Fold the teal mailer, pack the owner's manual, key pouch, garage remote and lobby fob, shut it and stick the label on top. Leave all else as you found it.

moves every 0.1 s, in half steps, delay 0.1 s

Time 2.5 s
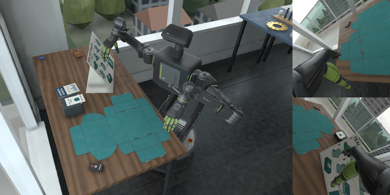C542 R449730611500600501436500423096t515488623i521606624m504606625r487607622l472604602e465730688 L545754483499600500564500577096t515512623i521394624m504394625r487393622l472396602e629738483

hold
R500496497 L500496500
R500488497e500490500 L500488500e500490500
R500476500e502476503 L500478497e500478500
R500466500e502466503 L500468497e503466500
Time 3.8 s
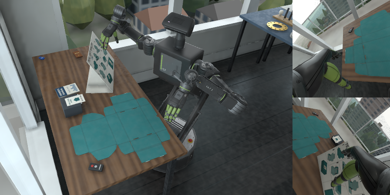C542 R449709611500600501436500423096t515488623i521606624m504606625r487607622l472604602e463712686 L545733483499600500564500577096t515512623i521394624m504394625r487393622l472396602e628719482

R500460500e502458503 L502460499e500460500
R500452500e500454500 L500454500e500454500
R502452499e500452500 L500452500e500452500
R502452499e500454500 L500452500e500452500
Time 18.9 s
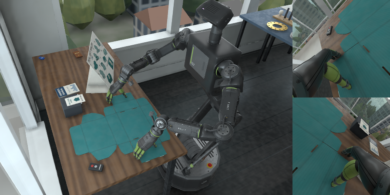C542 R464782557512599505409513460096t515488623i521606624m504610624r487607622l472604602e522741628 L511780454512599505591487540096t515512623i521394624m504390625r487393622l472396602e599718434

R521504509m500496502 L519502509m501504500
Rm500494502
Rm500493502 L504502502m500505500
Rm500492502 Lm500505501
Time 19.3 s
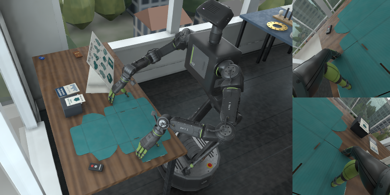C542 R467782559512599505409513460096t515488623i521606624m504611625r487607622l472604602e523741630 L513780455512599505591487540096t515512623i521394624m504391625r487393622l472396602e601718433

Rm500492502 B499500500
Rm500491501 Lm500505501 B492504502
Rm500491501 B479510504
Rm501490501 Lm500506501 B466517507
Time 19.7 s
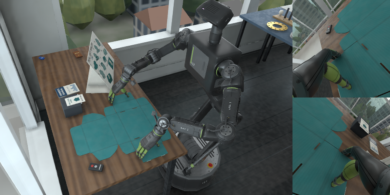C542 R468782558511599504409512460096t515488623i521606624m503610625r487607622l472604602e524741630 L515780455512599505591487540096t515512623i521394624m504392625r487393622l472396602e603718433

Rm501490502 Li500501500m500506502 B455522510
B450524511
R507504500 Lm499504501 B450524511
Li500499500m499502501 B456521509
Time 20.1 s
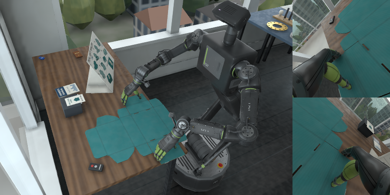C542 R492782554511599505411513457096t515488623i521606624m504602626r487607622l472604602e542741628 L541780452511599506590488543096t515512623i521395624m505396626r487393622l472396602e626718433

Rm501498501 B466516507
Rm501500500 Lm499500500 B479510504
R494506502m500501500 Lm499500500
Rm500501500 Lm499499500
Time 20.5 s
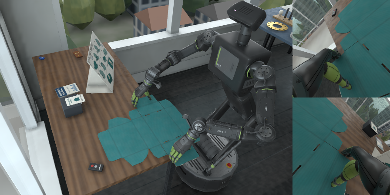C542 R506782552512599506411513455096t515488623i521606624m504602626r487607622l472604602e557741625 L558780450511599506589487545096t515512623i521394624m504396626r487393622l472396602e645719433

Rm500502500 Lm500499500
Rm500505500 Lm501496500
Rm499509500
Rm499511499 Lm501499499
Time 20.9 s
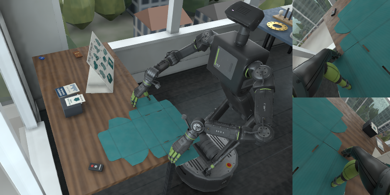C542 R504782551512599506412513455096t515488623i521606624m505598626r487607622l472604602e557741625 L556780450512599506588486545096t515512623i521394624m504395626r487393622l472396602e644718433

Rm499511499
Rm499511499
hold
Rm499508499
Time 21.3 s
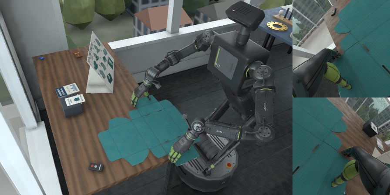C542 R505782551512599506412513455096t515488623i521606624m504605625r487607622l472604602e557741625 L556780450512599506588486544096t515512623i521394624m504394625r487393622l472396602e645718433

R504484502500500500500t500509501i500491501m500491500r500491500l500493504 L497484500t500491501i500509501m500510500r500510500l500507504
R507450502502500499500t500512501i500488501m500488500r500488500l500491505 L488450494t500488501i500512501m500513500r500512500l500509505
R514428502502496499500t500508501i500488501r500488500l501491504 L483430490500502503500t500486501i500514501m500513501r500512500l500509504
R529442496501486502500t500506500i500495500r500495500l501496502 L484446492498510514500t500487500i500512500m500513500r500512500l501510504
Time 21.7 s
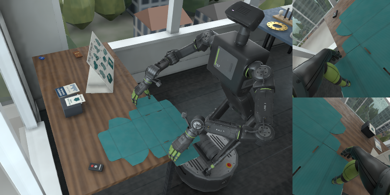C542 R505776551512599506412513455084t515497624i521595625m504598625r488597622l472597606e556740626 L554774449512599506589486544083t515503624i521405625m504405625r488403622l472403606e644717433

R541466488500476507500t500502500i500499500m501500500r500497500l500498501 L485472493497516522500t500487500i500512500m500512500r500512500l501508503
R549488482500468510500t500508501i500498500m500499500 L487490492494520526500t500488500i500511500m500512500r500512500l500516502
R549500479500466510500t500502500i500499500 L485496493494522529500t500488500i500511500m500512500r500512500
R550506476501466509500t500508500i500496500m500497500 L485500493494522529500t500490500i500510500m500510500r500511500l500509499
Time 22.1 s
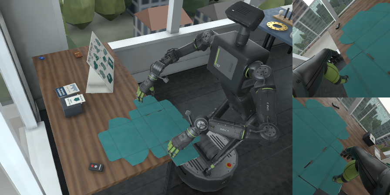C542 R514770549505600508421509439076t515503625i521592626m504595625r488593622l472594607e556738628 L550769447497600502594502533054t515488624i521419626m504419625r488418622l473418610e648715431

R548508475500466510500t500499500i500499500m500499500 L486500495496522528500t500495500i500503500m500501500r500506500l500503499
R550508476500464510500t500498500i500501500m500497500 L485500493496522528500t500501500i500503500m500502500l500501500
R548508477501464512500m500498500 L485500493496522528500t500499500i500503500r500502500l500502500
R551508478501464512500 L486500495496522528500t501488498i500508499m500506499
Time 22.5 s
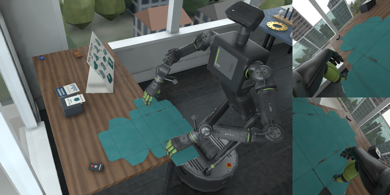C542 R524772543496600509439504421074t515503625i521591626m504593625r488593622l472594608e558739630 L546769445476597501596523517042t515482624i521426626m504425625r488426622l472424609e654716431

R551508478500466510500 L486500495495522531500t500497500i500502500m500501500
R550508476500466510500 L485502493495522531500i500499500m500501500
R550508476500466510500 L485502493496522528500
R550508476500466510500 L485502493496522528500
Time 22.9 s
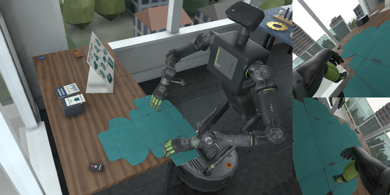C542 R534774538486599507461501408074t515503625i521592626m504592625r488593622l472594608e559740631 L542769444456590503590544501034t515478624i521429625m504428625r488427622l472425609e657717431

R548508477500464510500 L484500492494522529500
R549508479500464510500 L482500493494522529500
R549506479500466510500 L482498493496522528500
R549508479500466510500 L484500495496524528500
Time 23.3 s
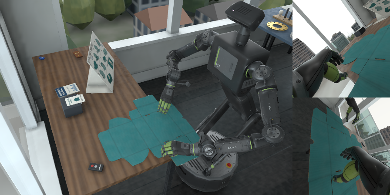C542 R544776533477597502487499401074t515503625i521592626m504592625r488593622l472594608e560741630 L537769442439579508578561485036t515479624i521428625m504428625r488427622l472425609e655717431

R548508477500466510500 L484500495496524528500
R548508477500464510500 L484500495496522528500
R549508479500464510500 L486500495496518525500
R549508479500466510500 L494500499498510514500
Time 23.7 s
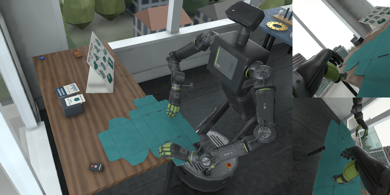C542 R552778528471596496510499400074t515503625i521592626m504592625r488593622l472594608e559742628 L534769441427567516562573472036t515479624i521428625m504428625r488427622l472425609e647718433

R541512482501472509500 L498504504
R521522492501484504500 L499514508
R504532499 L498524511
R497532502 L497528512
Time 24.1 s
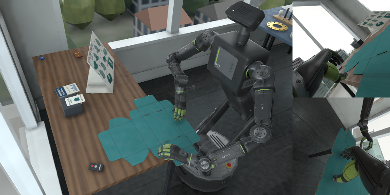C542 R560782524467594490530501404074t515503625i521592626m504592625r488593622l472594608e559743625 L533772441424563518556577469036t515479624i521428625m504428625r488427622l472425609e644721434

R496528501 L495524511
R494526499 L498512507
R496522501 L495502511
R498510501 L489496525
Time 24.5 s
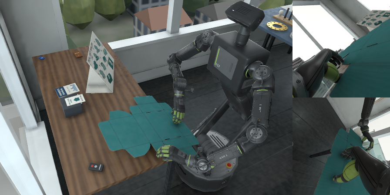C542 R559788523467594490530500405074t515503625i521592625m504592625r488593622l472594608e561744625 L532776443424563518556577469036t515479624i521428625m504428625r488427622l472425609e642725437

L482498540
L480500547
R498496501 L481500541
R496476501 L490500524
